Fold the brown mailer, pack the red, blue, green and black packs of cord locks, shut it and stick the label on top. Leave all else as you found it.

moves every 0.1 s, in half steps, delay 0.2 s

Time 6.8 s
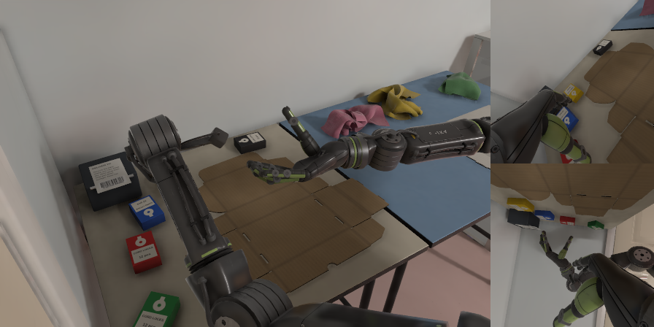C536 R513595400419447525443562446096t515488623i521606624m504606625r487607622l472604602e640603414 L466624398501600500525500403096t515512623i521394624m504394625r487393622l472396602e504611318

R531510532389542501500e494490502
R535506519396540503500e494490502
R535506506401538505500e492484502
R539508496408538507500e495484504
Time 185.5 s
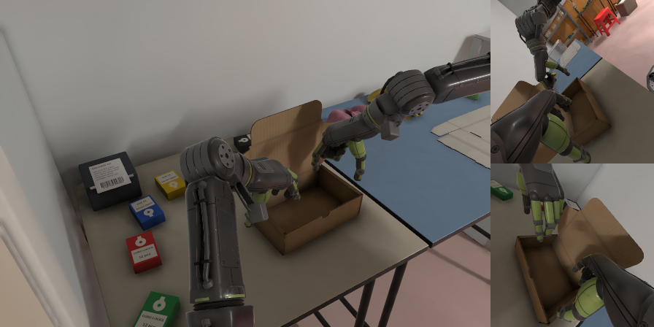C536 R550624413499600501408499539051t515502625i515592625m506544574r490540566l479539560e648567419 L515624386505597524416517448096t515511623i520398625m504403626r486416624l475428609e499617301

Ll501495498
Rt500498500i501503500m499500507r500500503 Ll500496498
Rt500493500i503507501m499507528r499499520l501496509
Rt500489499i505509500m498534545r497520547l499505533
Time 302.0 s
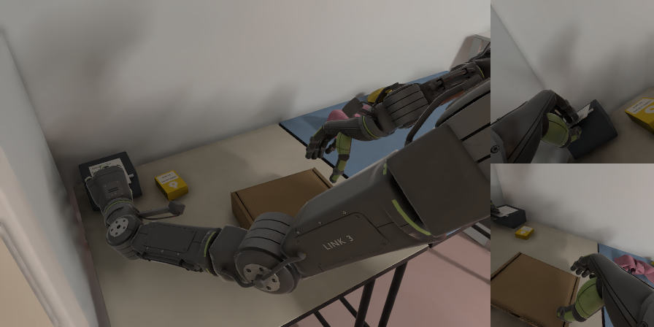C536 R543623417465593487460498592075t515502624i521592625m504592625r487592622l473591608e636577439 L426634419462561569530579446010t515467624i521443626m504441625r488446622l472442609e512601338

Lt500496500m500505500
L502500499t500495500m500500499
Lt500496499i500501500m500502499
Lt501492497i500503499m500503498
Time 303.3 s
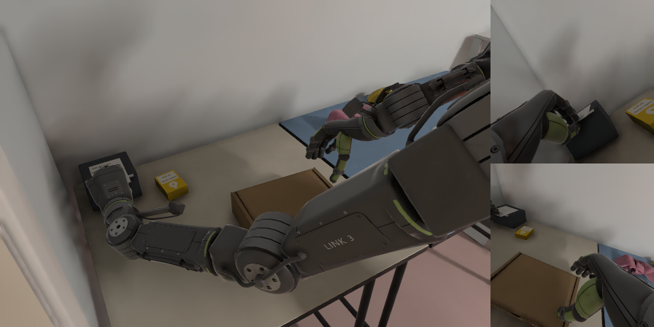C536 R543623417465593487460498592075t515502624i521592625m504592625r487592622l473591608e636577439 L426633419462561570529579446002t516461624i521445625m504443626r488447622l472447609e512601338

L500472506498500499500
L499460509498500499500r500502499
L495452512495500497500t501497499i499502499
L493446512493500496500i499503499r500501500l500501500
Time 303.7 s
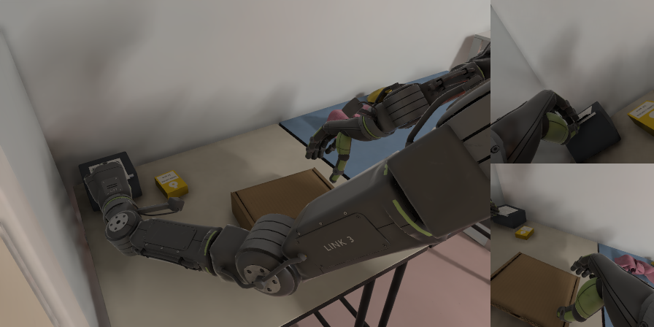C536 R543623417465593487460498592075t515502624i521592625m504592625r487592622l473591608e636577439 L426631420462562569530579446000t515459623i521446624m504446625r488447622l472447609e512601337

L494436514490500495500
L496432514487500491500
L497428511485500492500
L497428511485500492500
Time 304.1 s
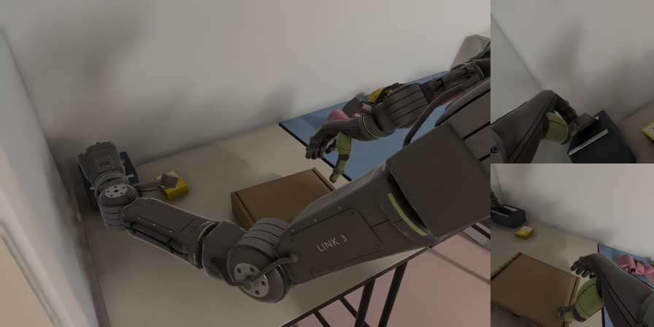C536 R543623417465593487460498592075t515502624i521592625m504592625r487592622l473591608e636577439 L424620423464567565532575441000t515459623i520447624m505446625r488449621l472448609e509600334

L499442509489500491500i500502499
L499460504494498494500
L502480501497500497500
hold
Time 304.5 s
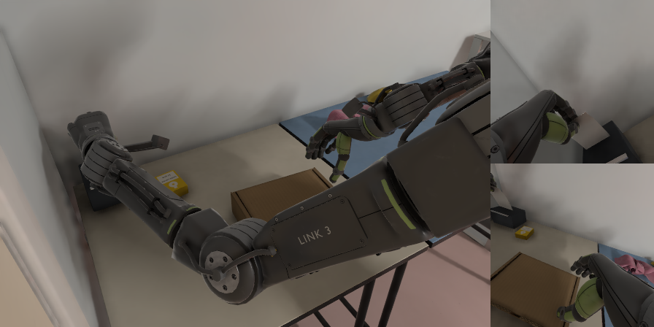C536 R543623417465593487460498592075t515502624i521592625m504592625r487592622l473591608e636577439 L423607425468575558536566434000t515459623i520447624m505446625r488449621l472448609e501594330

L504496499500500500500
hold
hold
R503514497 L514496498498506501500
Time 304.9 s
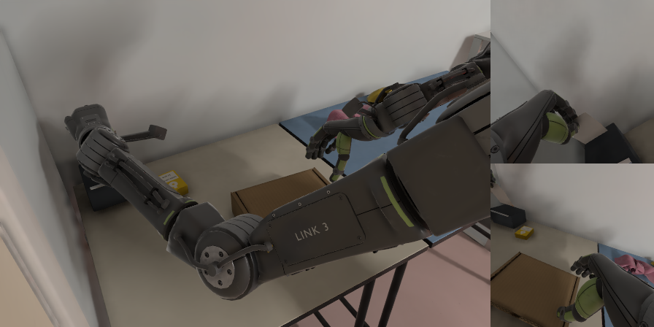C536 R543623417465593487460498592075t515502624i521592625m504592625r487592622l473591608e636577439 L423605425469577556537564433000t515459623i521446624m505446625r488449621l472448609e500593330

R505532496 L528498496494512500500
R505548496 L546498492489522499500m500502499
R506552498 L560496492485530498500
R504542499e501516489 L569498491483532499500i500502500
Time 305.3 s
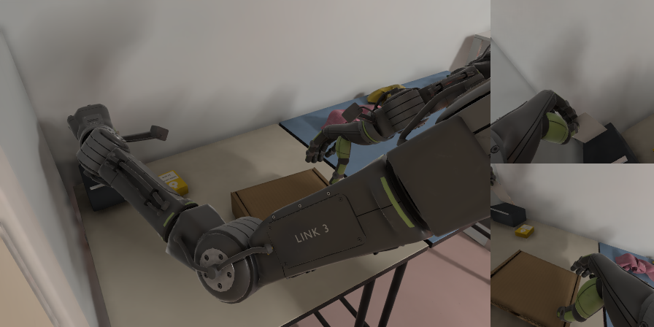C536 R543626416465593486460498592075t515502624i521592625m504592625r487592622l473591608e637579438 L426605425472578556534563430000t515459623i521446624m505446625r488449621l472448609e500593329

R504526499e498508494 L570498489483534499500
R504522499e499506496 L569500491483534499500
R502522499498500499500e501506496 L567502492482534497500
L567502494482534497500
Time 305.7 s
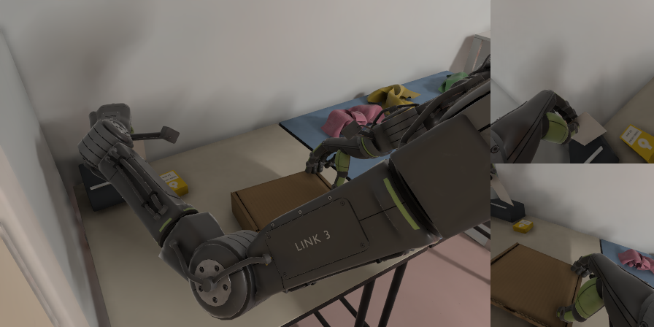C536 R543633416464593488460496592075t515502624i521592625m504592625r488592621l473591608e637583436 L440605422484584552516554417000t516459623i521446625m504447625r488449621l472448609e498593323

L567500494483536499500t500497500
Rr498502502 L568500496483536499500
L567500494482534497500
Rr497503502 L567500494482534497500i500503499l500501500
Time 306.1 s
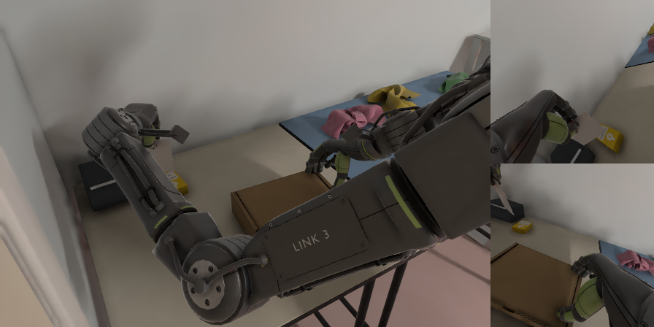C536 R543634416464593491461494592074t515502624i521592625m504591625r489591621l473591608e637583436 L455606420497590543494543410000t515459623i521446625m504447625r488449621l472448609e497591321

L569500493484534496500t500496499i500504499m500502500
L571502493491534497500
Rr497503502 L573504492496534495500
L577504491503534491500t501495499m500503499l501501500
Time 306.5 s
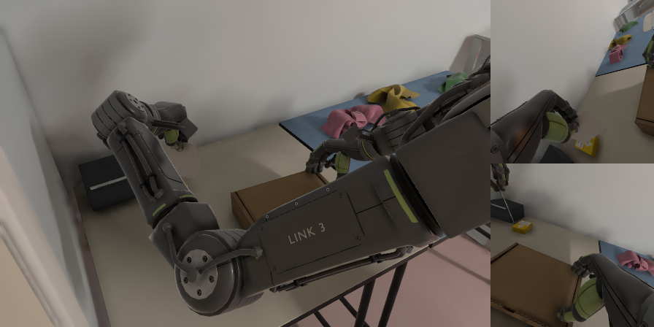C536 R543634416464593491461494592075t515502624i521592625m504591625r488591621l473591608e637583436 L470607418508595531472532410000t515459624i521446625m504447625r488449621l472448609e495588322

L577504491509534489500
Rr496504502 L576504489513534488500i500504498
L576504489512534486500
L577504491512534486500
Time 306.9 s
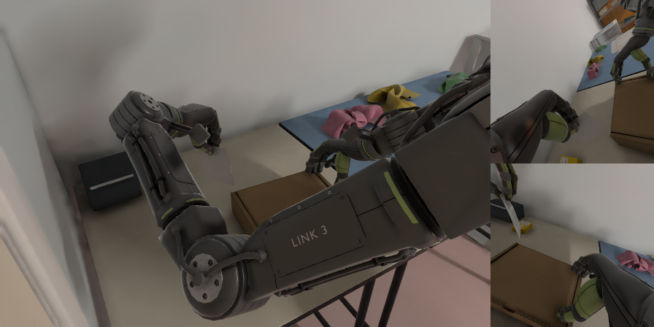C536 R543634416464593491461494592075t515502624i521592625m504592625r488591621l473592608e637583436 L486607415520594529451535420000t516459624i521447625m504447625r488449621l473449609e497591322

Rr496505501 L577506491513532488500
L579506490511532488500
L579506490511534488500
L575504492513534488500
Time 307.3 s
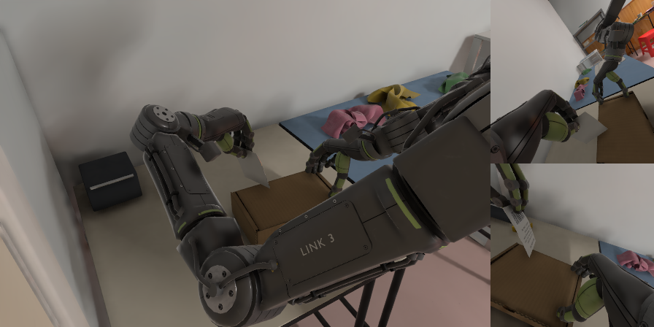C536 R543633416464593491461493592075t515502624i521592625m504592625r488591622l473592608e637583436 L503608412536588531438548438000t516459624i521447625m504447625r488449621l473450609e502596322

L571506493511532488500
Rr496505500 L557504495508524491500
L539502496506516492500
L518500499503508495500
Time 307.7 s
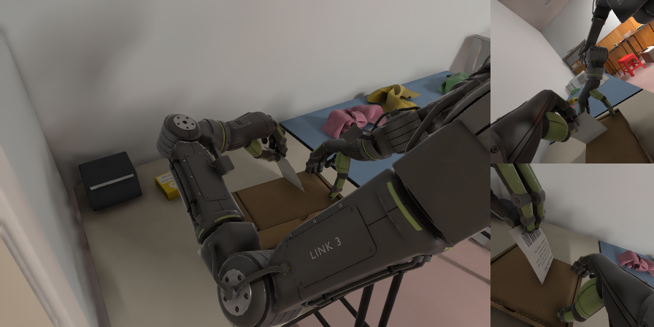C536 R543633416464593491461494592075t515502624i521592625m504592625r488592622l473592608e637583436 L520609409551581528429558459000t516459624i521447625m504447625r488449621l473450609e507601324

Rr496505501
L501500502
Rr496505501
hold
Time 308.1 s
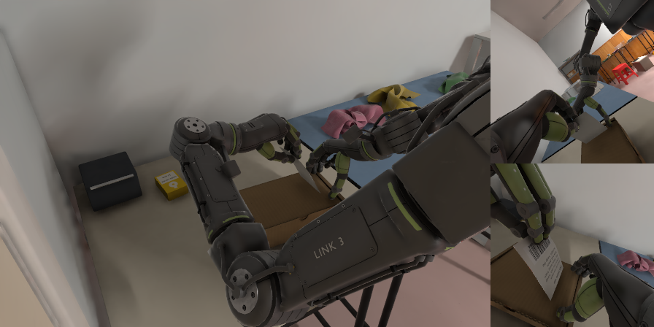C536 R543634416464593491461494592075t515502624i521592625m504592625r488592621l473592608e637583436 L526609409556579527429562466000t516459624i521447625m504447625r488449621l473450609e509602325

hold
L499502502
Rr496506502 L497504503
hold
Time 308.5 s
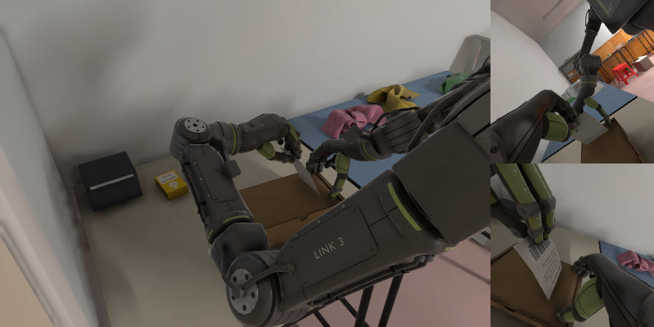C536 R543634416464593491461494592075t515502624i521592625m504592625r488592621l473592608e637583436 L526609409556579527429562466000t516459624i521447625m504447625r488449621l473450609e509602325

hold
hold
L501508504
L502518506
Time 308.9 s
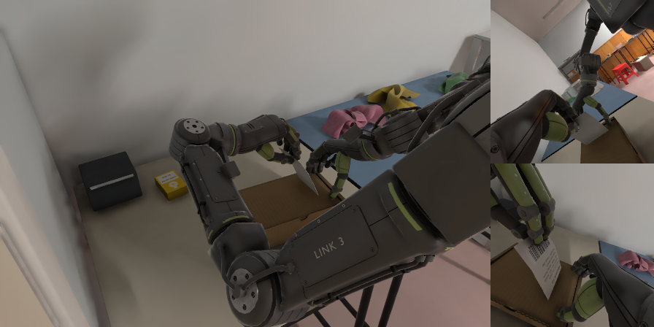C536 R543633416464593491461494592075t515502624i521592625m504592625r488592622l473592608e637583436 L525610409556579527429562466000t516459624i521447625m504447625r488449621l473450609e509602325

Rr496506500 L501532504
L496540501500502500500
L488544495501502498500t500493497i500504499l500501500
L479540492
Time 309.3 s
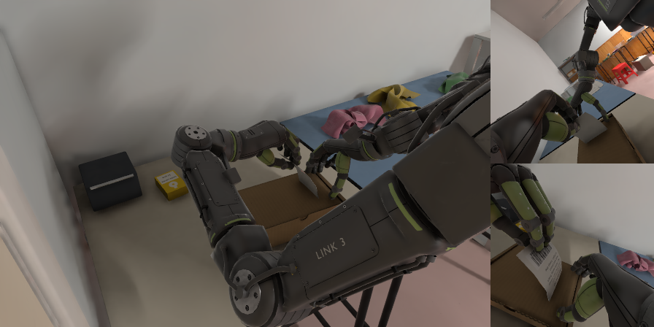C536 R543633416464593491461494592075t515502624i521592625m504592625r488592622l473592608e637583436 L525615409556579527429562466000t516460624i521447624m504447625r488449621l473450609e509603325

L474540489501500498500
L470540490501500498500
Rr495506501 L472540492
L475538493t500493498
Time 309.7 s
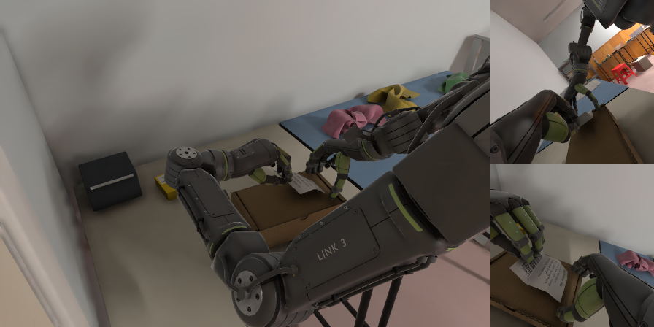C536 R543633416464593491461494592075t515502624i521592625m504592625r488593621l473592608e637583436 L520625407558577527430564468000t516460624i522447625m504448625r488449621l473451609e510603326

L481530493
L488520495500500500500
L494510500
Lr500501500
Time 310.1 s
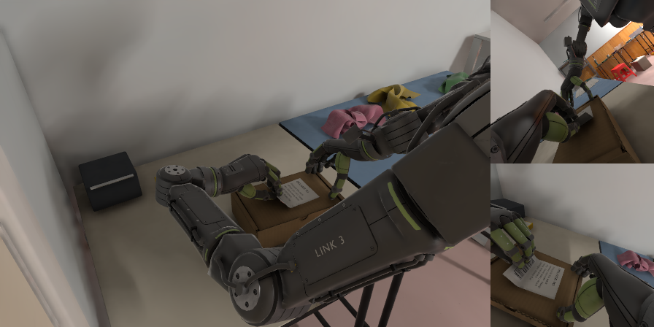C536 R543633416464593491461494592075t515502624i521592625m504592625r487593621l473592608e637583436 L516631405558577527430564468000t516460624i522447625m504448625r488449621l473451609e510602327

Rr496505501
hold
Lt500490497i499505499m500503499r500502499
L499500502t501480492i499510496m500506498r500503499
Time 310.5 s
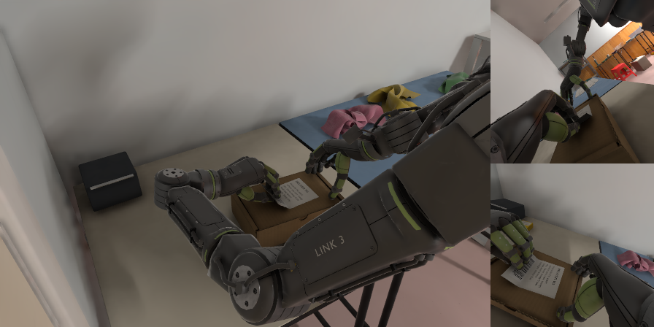C536 R543633416464593491461494592075t515502624i521592625m504592625r487593622l473592608e637583436 L516632405558577528430564468000t516460624i522447625m504448625r488449622l473451609e509602327

Lt501481492m500505498
Rr497505501 L496498501t500494498i500503499m500502499r500501500
Lt500501500i500499500m500499500r500499500
L496496499t500503500i500497500m500497500r500497500l500497500
L494496500t500501500i500499500m500499500r500499500l500499500
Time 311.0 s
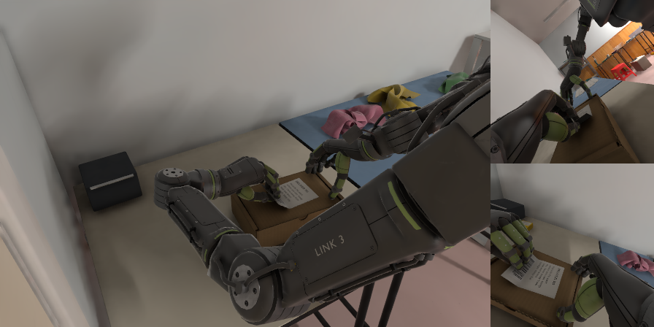C536 R543633416464593491461494592075t515502624i521592625m504592625r487592622l473592608e637583436 L515632405558577528430564468000t516459624i522448625m504448625r487449622l473451609e509602327

L494496500t500502500i500498500m500498500r500498500l500498500
L494496500498500501500t500506500i500494500m501493500r500493500l500494500
L488494495497500503500t499514500i500488500m501484501r501488500l499484500
L481494493497500505500t499510500i499493500m500493500r500492500l500492500
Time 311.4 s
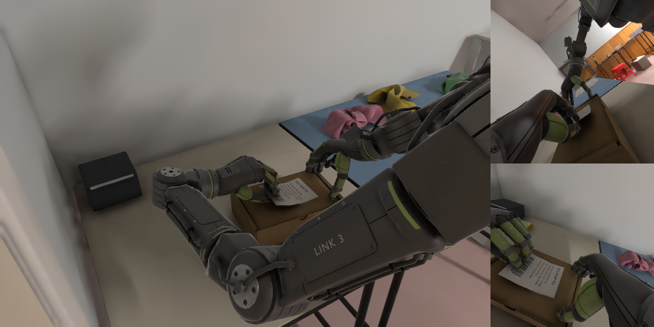C536 R543633416464593491461494592075t515502624i521592625m504592625r488592622l473592608e637583436 L515631405558577528430564468001t516462624i522445625m504446626r487447622l473449609e509602327

Rr497501500 L479496492496500507500t499515499i499491500m499492499r500489500l500488500
L478496490497500509500t499511499m499497499r500493500l500492500
Rr498500500 L481494491495500510500t499513499i500493500m500493500r500491500l500491500
Rr498499501 L486490494493500512500r500495500l500493500
